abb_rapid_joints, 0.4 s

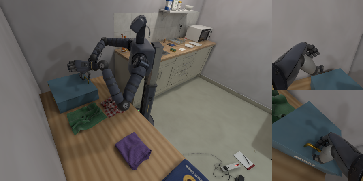R joints 83 32 -99 105 50 -56 58, 542 -33 949, 0 0 -100, 88 48 0, 28, tips 15 26 125, 21 69 125, 4 69 126, -12 70 122, -28 73 109. L joints 29 37 -2 134 30 -72 67, 550 221 1223, 64 -55 -54, -77 -43 -47, 42, tips 15 -18 124, 21 -75 125, 4 -75 125, -12 -76 122, -28 -78 109. Torso joints 740. Base. Camera 291 1092 1690, -18 -76 -62, -98 16 9
T_ROB_R: MoveAbsJ [83.4,32.1,-99.0,105.4,50.0,-56.3,58.0], vmax, fine, tool0;
T_ROB_R: g_MoveTo 28.3;
T_ROB_R: Set_thumb [15.4,25.7,124.7];
T_ROB_R: Set_index [20.7,68.8,125.4];
T_ROB_R: Set_middle [4.4,69.1,125.7];
T_ROB_R: Set_ring [-12.3,70.4,121.6];
T_ROB_R: Set_little [-27.8,73.0,109.5];
T_ROB_L: MoveAbsJ [28.9,36.9,-2.2,134.2,30.1,-71.8,67.2], vmax, fine, tool0;
T_ROB_L: g_MoveTo 41.7;
T_ROB_L: Set_thumb [15.2,-18.4,124.0];
T_ROB_L: Set_index [21.3,-75.3,125.1];
T_ROB_L: Set_middle [4.0,-74.9,125.2];
T_ROB_L: Set_ring [-12.3,-75.9,121.8];
T_ROB_L: Set_little [-27.6,-78.1,108.9];
Set_torso [740.3];
Set_base [0.0,0.0,0.0];

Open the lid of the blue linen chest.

T_ROB_R: g_MoveTo 13.5;
T_ROB_R: Set_thumb [15.0,33.3,124.7];
T_ROB_R: Set_index [20.7,61.0,125.5];
T_ROB_R: Set_middle [4.4,59.9,125.7];
T_ROB_R: Set_ring [-12.3,62.6,121.6];
T_ROB_R: Set_little [-27.8,64.7,109.5];
T_ROB_L: g_MoveTo 41.8;
T_ROB_L: Set_thumb [15.3,-18.1,124.0];
T_ROB_L: Set_middle [4.0,-75.0,125.2];
T_ROB_L: Set_ring [-12.3,-75.7,121.8];
T_ROB_L: Set_little [-27.6,-78.0,108.9];
